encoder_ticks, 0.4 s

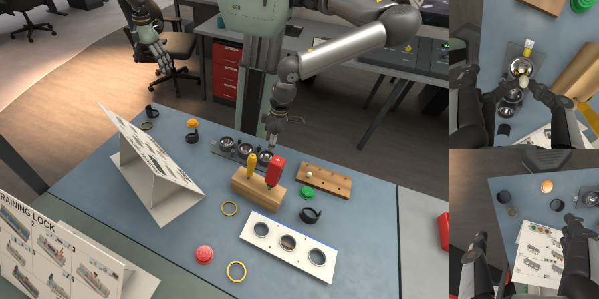R joints 131 52 -126 124 -74 18 67, 442 -275 318, 0 0 -100, 0 100 0, 126, tips 0 -75 145, 23 74 147, 0 74 147, -23 74 147. L joints 93 49 -116 113 -67 -8 -13, 450 254 121, 1 0 -100, 97 26 0, 11, tips 0 15 144, 23 -80 144, 0 -14 146, -23 -84 142. Torso joints 833. Base. Camera 1103 356 759, -62 -28 -73, -44 90 2
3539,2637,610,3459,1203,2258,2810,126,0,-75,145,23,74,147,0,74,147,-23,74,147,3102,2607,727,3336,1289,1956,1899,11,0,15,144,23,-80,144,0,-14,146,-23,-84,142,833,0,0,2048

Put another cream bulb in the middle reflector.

3536,2637,609,3460,1205,2255,2812,126,0,-75,145,23,74,147,0,74,147,-23,74,147,3059,2456,755,3312,1289,1938,2029,0,0,-4,135,23,-78,145,0,16,130,-23,-79,145,835,0,0,2048
